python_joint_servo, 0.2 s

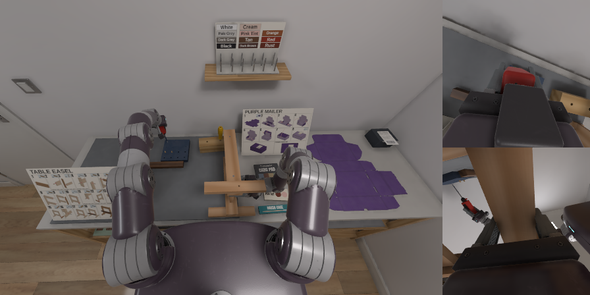R joints 17 71 46 62 -108 -90 4, 358 -56 156, -2 100 0, -100 -2 6, 70. L joints 13 74 6 43 -1 21 0, 732 340 205, 56 13 -82, 22 -98 -1, 46. Torso joints 857. Base. Head -1 53. Camera 18 -2 925, 60 -1 -80, -2 -100 0
right.servo_j([0.293, 1.238, 0.806, 1.089, -1.879, -1.569, 0.062])
right.gripper.move(0.070)
left.servo_j([0.222, 1.300, 0.112, 0.755, -0.009, 0.365, 0.004])
left.gripper.move(0.046)
torso.move(0.857)
base.move(0.000, 0.000, 0.000)
head.move(-0.022, 0.925)

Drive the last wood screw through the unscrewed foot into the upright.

right.servo_j([0.293, 1.237, 0.807, 1.090, -1.880, -1.569, 0.059])
right.gripper.move(0.060)
left.servo_j([0.220, 1.284, 0.116, 0.767, -0.008, 0.366, 0.004])
left.gripper.move(0.036)
